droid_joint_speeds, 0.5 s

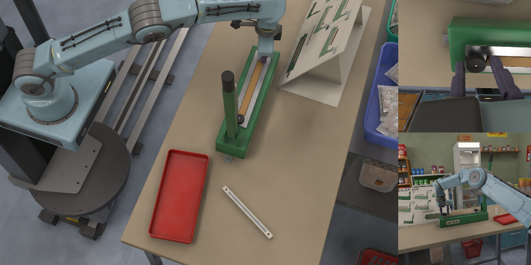R joints -21 56 19 50 -43 91 -6, 656 324 91, 0 0 -100, 26 -97 0, 37. Torso joints 457. Base. Camera 823 -599 1329, -18 42 -89, 94 34 -3

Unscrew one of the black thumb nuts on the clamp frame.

[-0.12, 0.08, -0.39, -0.23, 0.27, 0.12, 1.86, 0.49, 0.001, 0.000, 0.000, 0.000]
